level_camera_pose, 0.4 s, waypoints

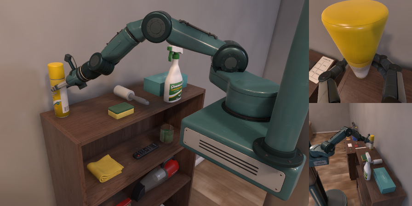R -352 320 835, -80 51 32, 37 -1 93, 49, tips 0 -33 122, 10 31 123, -10 30 123. Camera 1497, 2 41 91, 100 -4 0
R412580459420551532537499593049t500500500i500500500m500500500

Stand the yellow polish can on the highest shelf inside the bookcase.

R417570459420551532538500593035t500529491i500477494m500476493
